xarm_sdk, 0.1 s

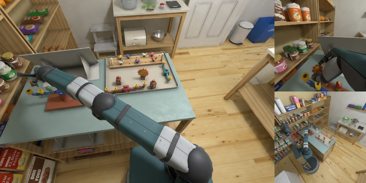R 491 771 201, -19 68 -71, 96 26 0, 22, tips 16 21 125, 15 71 125, 7 45 64. Base. Head 0 54. Camera 13 173 768, 58 0 -81, 0 -100 0
arm.set_servo_cartesian([490.9, 771.2, 200.6, -179.9, -44.8, 105.2])
arm.set_gripper_position(193)
arm.move_thumb(15.8, 21.2, 124.6)
arm.move_index(15.4, 70.8, 125.3)
arm.move_middle(6.6, 45.2, 63.5)
base.move(0.0, 0.0, 0.0)
head.move(-0.1, 54.5)

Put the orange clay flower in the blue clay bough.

arm.set_servo_cartesian([492.0, 771.6, 197.3, -179.9, -45.0, 105.3])
arm.set_gripper_position(60)
arm.move_thumb(16.7, 29.1, 123.5)
arm.move_index(16.1, 63.6, 123.9)
arm.move_middle(6.7, 45.2, 63.4)
